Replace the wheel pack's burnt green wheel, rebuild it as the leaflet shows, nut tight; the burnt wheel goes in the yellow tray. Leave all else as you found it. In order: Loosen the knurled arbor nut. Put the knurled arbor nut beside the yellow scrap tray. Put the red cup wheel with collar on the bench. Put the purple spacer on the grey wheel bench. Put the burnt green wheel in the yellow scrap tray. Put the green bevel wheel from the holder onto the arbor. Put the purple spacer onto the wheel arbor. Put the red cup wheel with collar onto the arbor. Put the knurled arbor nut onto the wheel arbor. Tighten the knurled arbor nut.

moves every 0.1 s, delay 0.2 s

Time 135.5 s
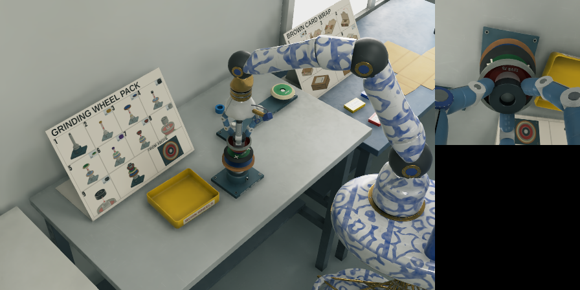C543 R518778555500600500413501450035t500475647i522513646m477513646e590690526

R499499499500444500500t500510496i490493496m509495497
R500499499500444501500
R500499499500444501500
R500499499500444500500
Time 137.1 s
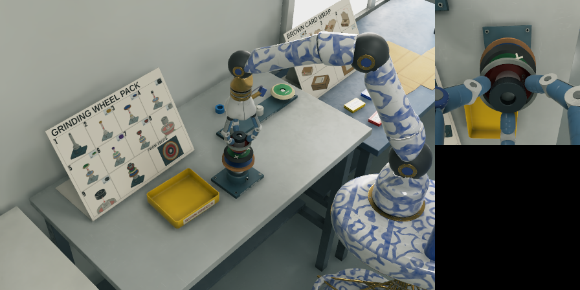C543 R517778555500600500512500401045t500470647i527515647m474516646e591690530

R500500500499556500500
R500500500499556500500
R501499501500556500500
R500499500500555500500
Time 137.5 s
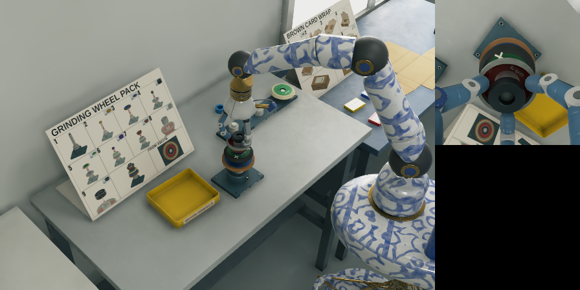C543 R517778554500600500434500425046t500469647i527515647m474515646e590690526

R500500499500555500500
R500500500500556500500
R500500500500556500500
R500500500500555500500
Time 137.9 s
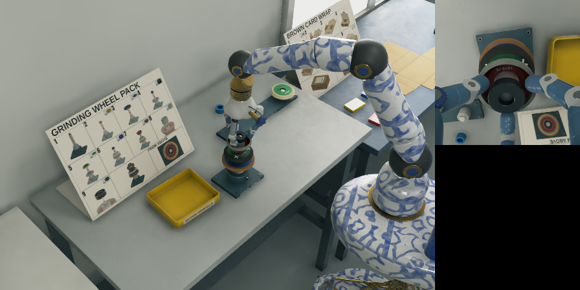C543 R517777554500600500400500499046t500469647i527515647m474515646e589690523

R500500501500555500500
R500500500500556500500e495503489
R501500500500556500500
R500500500500555500500
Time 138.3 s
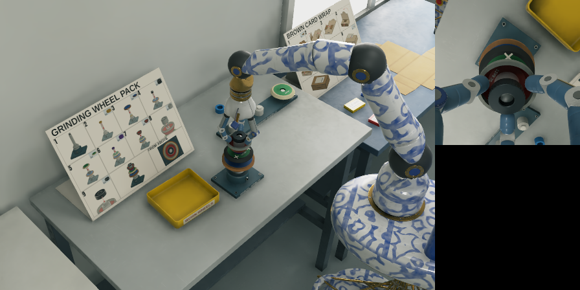C543 R517777555500600500432500574046t500469647i527515647m474515646e587691520

R500500501500556500500
R500500500500556500500
R501500499500555500500
R501500500500555500500
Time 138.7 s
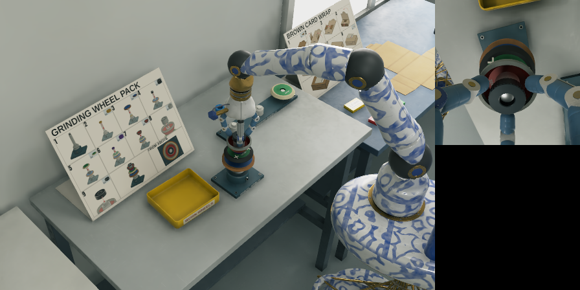C543 R517778555500600500510500600046t500469647i527515647m474515646e585692516

R500500500500556500500e494505486
R500500500500556500500
R500500500501555500500t500501500i499500500
R500500501500550500500t500506500i495498500m504498501
